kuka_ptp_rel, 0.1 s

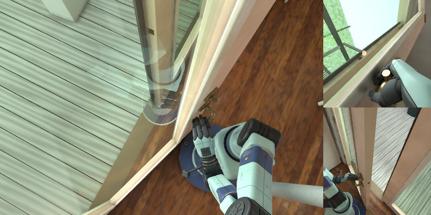R joints -133 47 -15 144 123 -98 -10, 154 190 927, 96 -15 -23, 25 18 95, 17, tips 16 28 124, 17 56 123, 4 64 125, -13 84 122, -27 87 110. Camera 12 363 1897, 24 -7 -97, -31 -95 -1

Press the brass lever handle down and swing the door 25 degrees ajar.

PTP_REL {A1 -0.06, A2 -0.14, A3 0.02, A4 -0.04, A5 0.03, A6 -0.13, A7 -0.13}
GRIP(20.7)
SET_thumb({thumb_x -0.5, thumb_y -3.0, thumb_z 0.0})
SET_index({index_x 1.9, index_y 6.0, index_z 0.9})
SET_middle({middle_x 0.0, middle_y 3.3, middle_z 0.1})
SET_ring({ring_x 0.0, ring_y -6.3, ring_z 0.1})
SET_little({little_x -0.1, little_y -6.5, little_z 0.0})
